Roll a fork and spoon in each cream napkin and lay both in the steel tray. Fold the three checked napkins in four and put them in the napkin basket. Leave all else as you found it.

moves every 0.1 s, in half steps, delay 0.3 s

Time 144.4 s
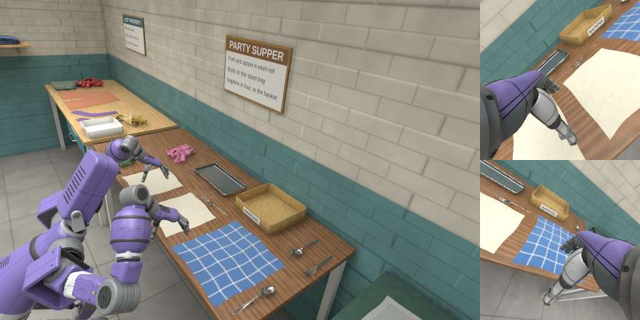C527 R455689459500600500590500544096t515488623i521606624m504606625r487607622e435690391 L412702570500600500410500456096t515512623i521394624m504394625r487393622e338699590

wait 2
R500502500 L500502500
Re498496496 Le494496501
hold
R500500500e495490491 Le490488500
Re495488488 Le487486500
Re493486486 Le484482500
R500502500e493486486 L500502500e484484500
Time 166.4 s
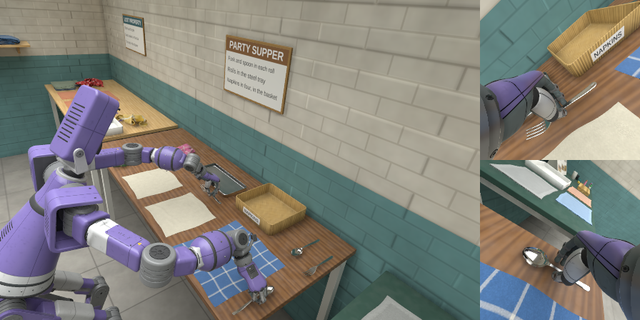C527 R538729429505600505561500421020t515530624i523565625m506565625r490540566e462666400 L485718567499600500414500450003t515464624i524444625m507447625r490457556e389667565

Ri500499500
Rt500504500i500495500m500496500
hold
Ri500495500m500496501
Rt500503500i500495500m500496500
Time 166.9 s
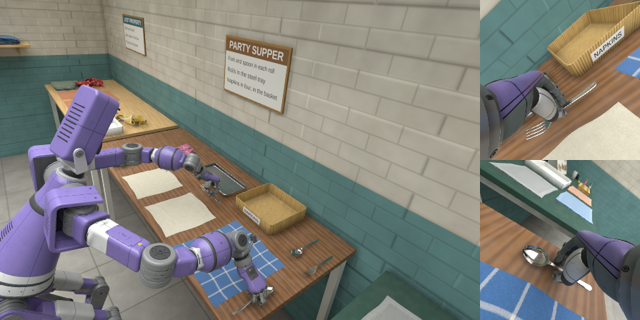C527 R538730429505600505562500421018t515530624i523563625m506564625r490540566e462666400 L485718567499600500414500450003t515464624i524444625m507447625r490457556e389667565

Ri500495500m500495500
Rt499503501i500494500m500495500
Rt499503500i500494500m500495500
Rt500504500m500495500
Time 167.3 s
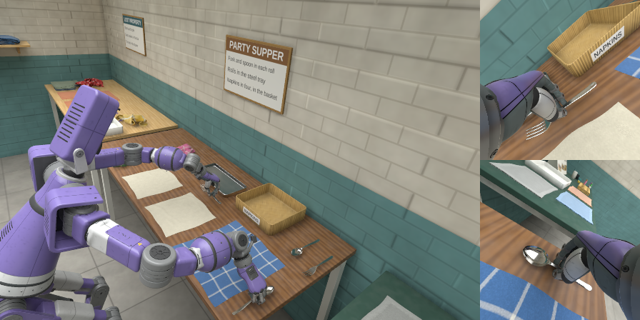C527 R538730429506600505562500421008t516535624i523556626m506558625r490540566e462666400 L485718567499600500414500450003t515464624i524444625m507447625r490457556e389667565

Rt500503499i500497499m500499499
Rt501508497i499496498m500498498r500500498
Rt501512496i498495498m499496498r500500497
Rm499496498r500500497
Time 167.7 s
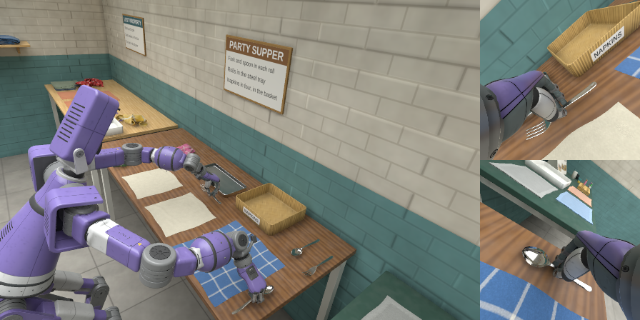C527 R538730429506600505562500421003t515535625i524553626m507554626r490540566e462666400 L485718567499600500414500450003t515464624i524444625m507447625r490457556e389667565

Ri499495498m499495498r500500497
Rr500500497
Rr500500497
hold
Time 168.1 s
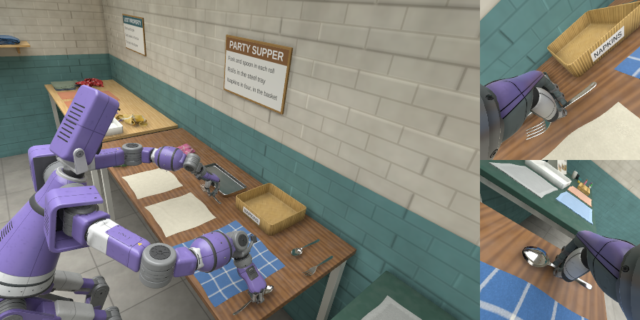C527 R538730429506600505562500421002t515537624i523552626m506555625r490540563e462666400 L485718567499600500414500450003t515464624i524444625m507447625r490457556e389667565

Rr500501497
hold
hold
Ri499495498r500501498
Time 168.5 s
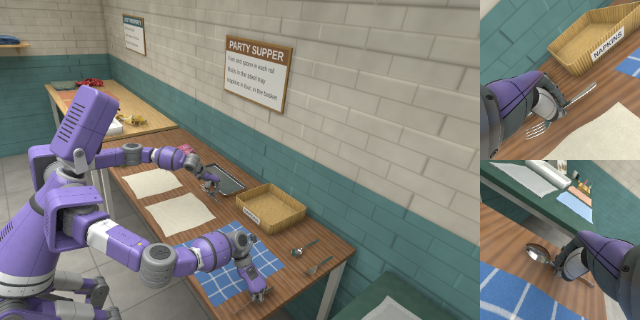C527 R538730429505600505562500421000t515539624i524551625m506553625r490541559e462666400 L485718567499600500414500450003t515464624i524444625m507447625r490457556e389667565

hold
hold
R500484500 L497494503
R497468503500498500500 L492490506
R491456514502490501500 L486488514498498499500
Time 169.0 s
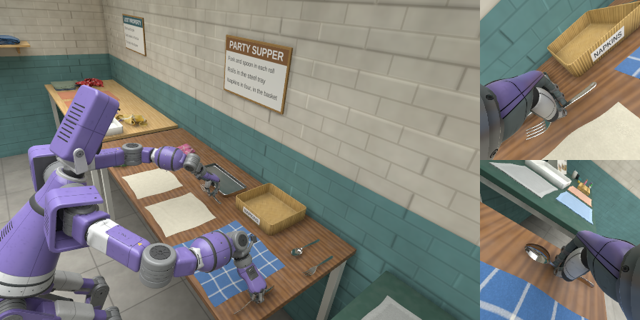C527 R538730429505600505562500421000t515539624i524551625m506553625r490542556e462666400 L485718567499600500414500450003t515464624i524444625m507447625r490457556e389667565

R483450527502482504500 L479488519
R471448551502478504500 L472488528500498500500
R459456570505476504500 L468490533
R454472576503474505500 L467492535500498500500
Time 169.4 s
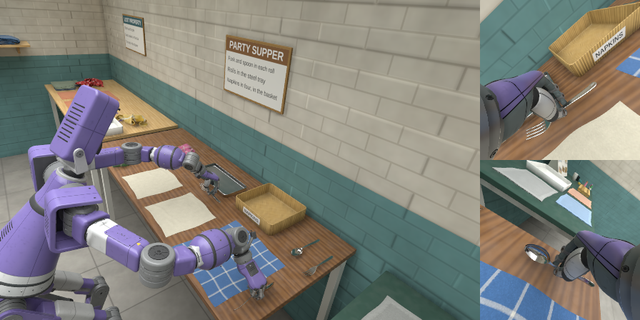C527 R537723431505600505565501424000t515539624i524551625m506553625r490542556e461664398 L483716569500600500414500449003t515464624i524444625m507447625r490457556e386666568

R453484573502474507500 L466494532
R456494570502474507500 L470496530500498500500
R456498570502474507500e507496514 L470498530
R454502569501474508500e509496518 L472498528500498500500
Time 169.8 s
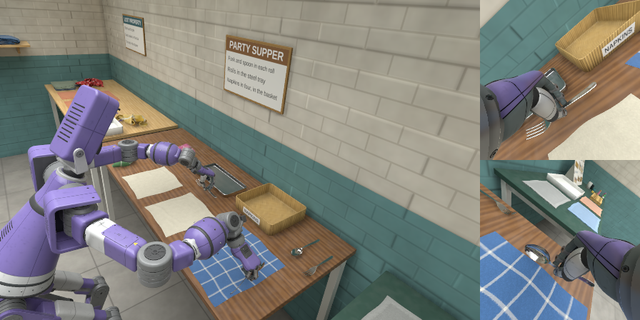C527 R528715445500600508577505437000t515539624i524551625m506553625r490542556e461663398 L476714576500600500415500448003t515464624i524444625m507447625r490457556e379666573

R453500570501472508500e511498522 L472496528500496500500
R452502572501472508500e513498526 L472498528
R452500572501472508500 L472496528
R451498573501474508500 L473498527500498500500i499505499e475494515
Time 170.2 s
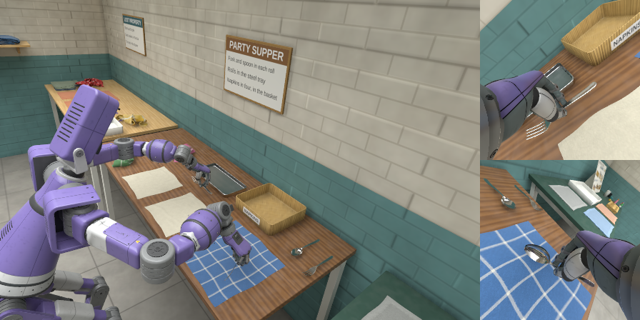C527 R519715459494599508588509453000t515539624i524551625m506553625r490542556e463662402 L470713582500600500415500447003t515464624i524444625m507447625r490457556e373666577

R451500573501474508500 L473498527e476494514
R451500573501472508500 L473498527e473494514
R451500573501472508500 L473498527500498500500
R449500575501474508500 L474498525
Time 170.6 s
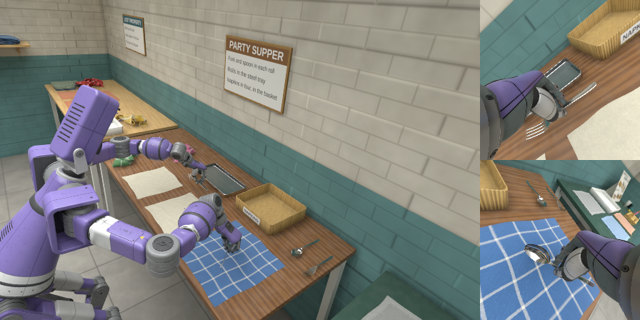C527 R508715475487599506594515471000t515539624i524551625m506553625r490542556e466662408 L464713588500600500416500445003t515464624i524444625m507447625r490457556e367665581

R449500575501474508500 L473498527
R449502575501474508500 L473498527499498502500
R446502575501472508500 L473498524
R446502575501472508500 L473498524500496500500
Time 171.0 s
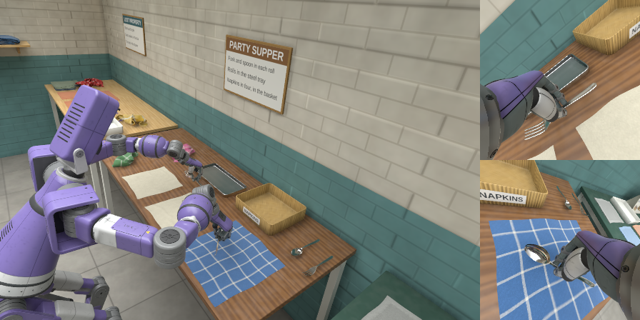C527 R498715490480598503597520490000t515539624i524551625m506553625r490542556e468663418 L459712593501600500417501445003t515464624i524444625m507447625r490457556e362665583

R449500572502474507500 L473500524
R448500573502474507500 L471498526
R449500572501474508500e502496561 L473500524
R449500572501472508500 L473500524502498501500
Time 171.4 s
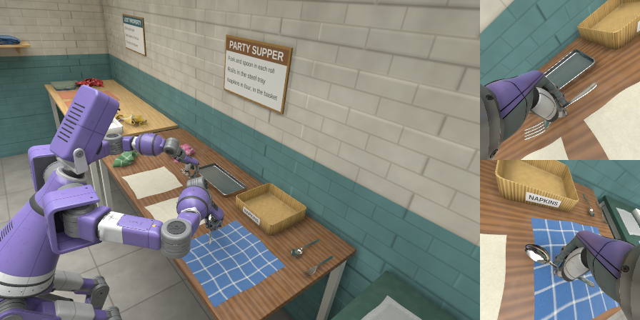C527 R486715505474597499596526509000t515539624i524551625m506553625r490542556e470664429 L453712599500600500418500443003t515464624i524444625m507447625r490457556e356665585

R451500573501472508500 L471500526
R450502570501474508500 L471500523500498500500
R451502569502474507500 L471500523
R451502569502472507500 L469498522500498500500
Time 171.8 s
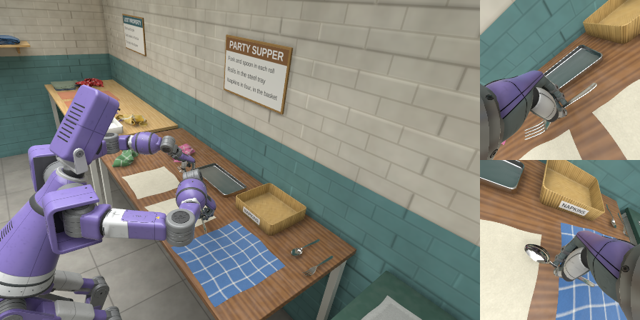C527 R476715521469595493591531528000t515539624i524551625m506553625r490542556e470664442 L447712604500600500419500442003t515464624i524444625m507447625r490457556e351665587

R451502566501474508500 L468498523500496500500e472492506
R452510564499478507500 L465500521
R455520561499482507500 L465502518500496500500
R460532555498486506500i498495498m500495497r500501500 L464506512499496502500
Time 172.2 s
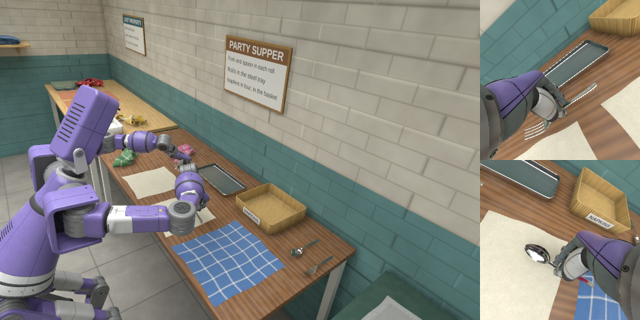C527 R465716535466593487582536545000t515539624i524551625m506553625r490542556e468665456 L441712609500600500419500441003t515464624i524444625m507447625r490457556e345665588

R466536547497488503500 L467506509499496502500
R475532537499492502500 L474504507i498506497
R483522524500494503500m500497498 L482502506500498500500
R490510512 L492500501
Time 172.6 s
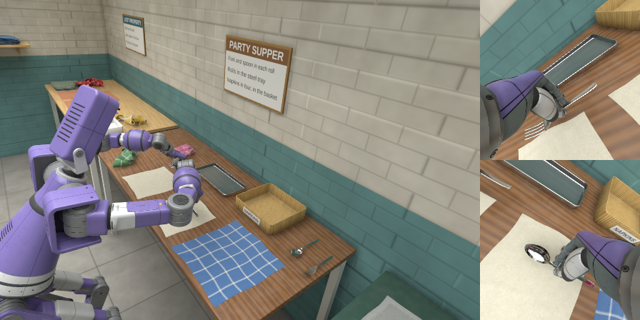C527 R456720547463591481573541554000t515539624i524551625m506553624r490543556e463668468 L434713612500600500421500439003t515464624i524444625m507447625r490457556e338665589

hold
hold
hold
R500502500
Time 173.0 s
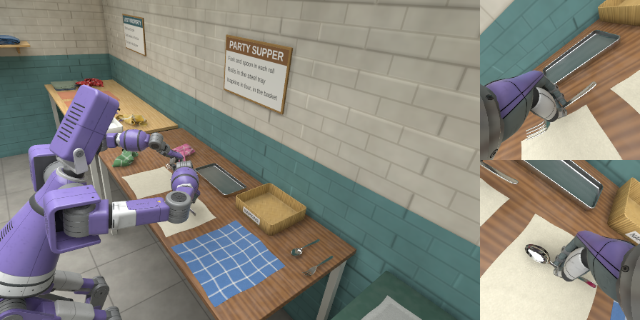C527 R453724552463590479571542557000t515539624i523551625m506553624r490543556e461669472 L430713613500600500422500438003t515464624i524444625m507447625r490457556e336665589

R500504500
R501508498
R503510500
R502512501
R500512500498500499500
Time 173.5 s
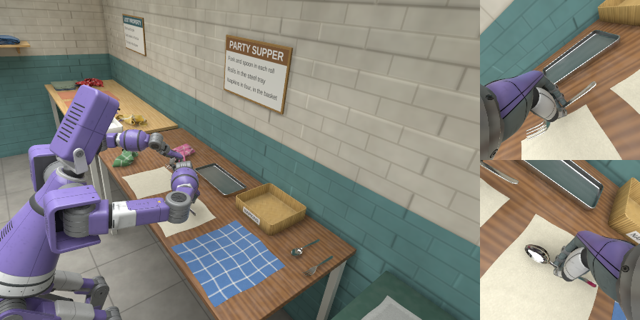C527 R453725552463591480571542557000t515539624i523551625m506553624r490543556e461670472 L430713613500600500422500438003t515464624i524444625m507447625r490457556e336665589

R498512499
R500510500
R500508500
R501506498
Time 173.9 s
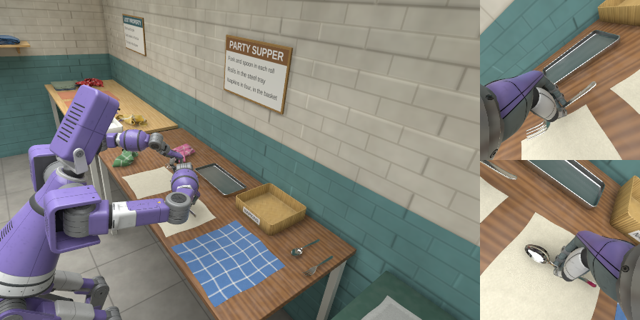C527 R453728552463591479571542557000t515539624i523551625m506553624r490543556e461671472 L430713613500600500422500438003t515464624i524444625m507447625r490457556e336665589

hold
R500500500
hold
Rm500497499
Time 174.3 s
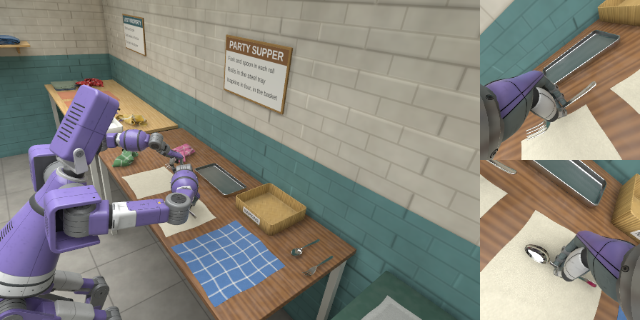C527 R453729551463591479571542556000t515539624i523551625m506553624r490543556e460672472 L430713613500600500422500438003t515464624i524444625m507447625r490457556e336665589

Rt501504499i499498499m500499500
R500498500501500498500t500499500i500501500m499500500
R500498500503500497500m500501500
R500498500501500496500t500498500i500501500m500502500
R499498502501500496500t500498500i500502500m500503500 Lt501486495i499505499
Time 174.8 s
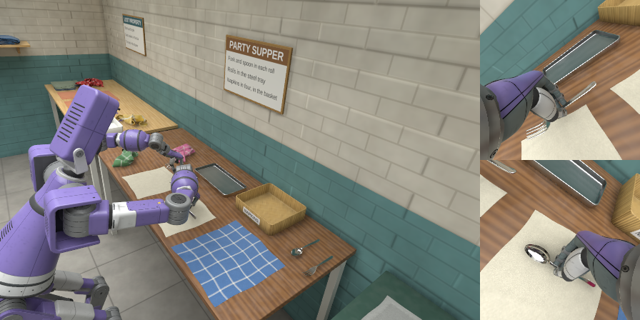C527 R453729552463591479571542557000t515538624i523552625m506554625r490543556e460672472 L430713613500600500422500438003t515464624i524444625m507447625r490457556e336665589

R499496502503500497500t500497500i500503500m500503500
R499498502503500497500t500491500i500513500m500509500r500498504
Rt500491501i500513500m500510501r500499505 L500500500
Ri500509500r500499505
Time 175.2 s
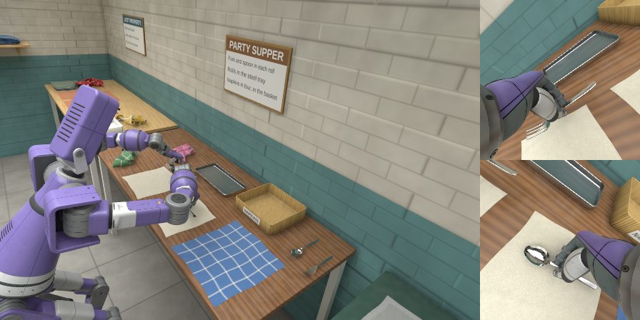C527 R453729552466592480572539557006t515535624i523555625m506557624r490543556e461671471 L430713613500600500422500438003t515463624i524444625m507447625r490457556e336665589

Rt500497500r500499505
Rm500502500r500499505
Rm500501500
hold
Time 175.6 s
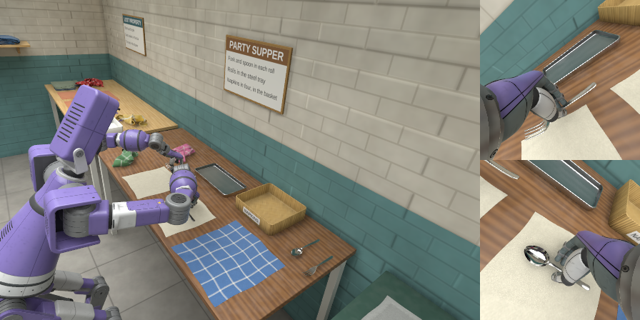C527 R453729552467592481573538557025t515527625i523567625m506566625r490541562e461671471 L430713613500600500422500438003t515463624i524444625m507447625r490457556e336665589

R500494500503500497500
R500486500504500493500
R500474497506498487500
R500468497507498482500
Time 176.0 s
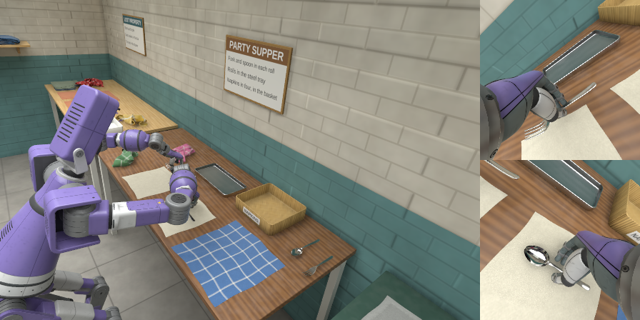C527 R453728552468593481573537558026t515526624i523567625m506567625r490541566e461671471 L430713613500600500422500438003t515463624i524444625m507447625r490457556e336665589

R504464495508498481500 Lt500487496
R509466492508498481500
R522468479508498484500
R541470466509500486500
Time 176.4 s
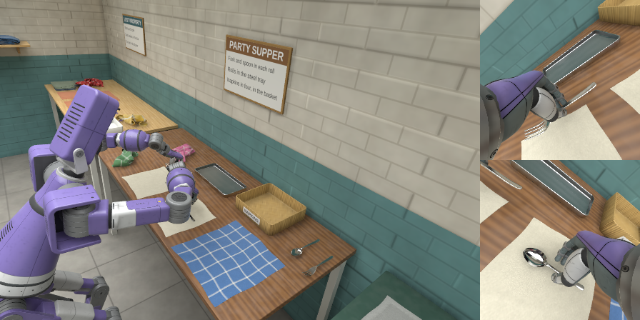C527 R454722552479597486576525560026t515526624i523567625m506567625r490541566e462667469 L430713613500600500422500438003t515463624i524444625m507447625r490457556e336665589

R559472453509500489500
R572476440508500491500
R575482437508500491500
R572490437506500492500
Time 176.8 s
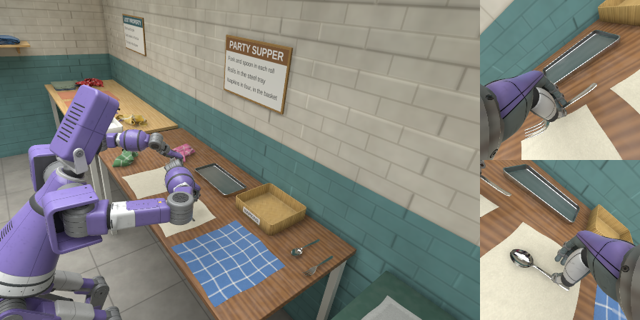C527 R462716545490599492578513562026t515526624i523567625m506567625r490541566e467664460 L430713613500600500422500438003t515464624i524444625m507447625r490457556e336665589

R568494442505500494500
R565498442504500495500
R564500444503500497500
R563502445
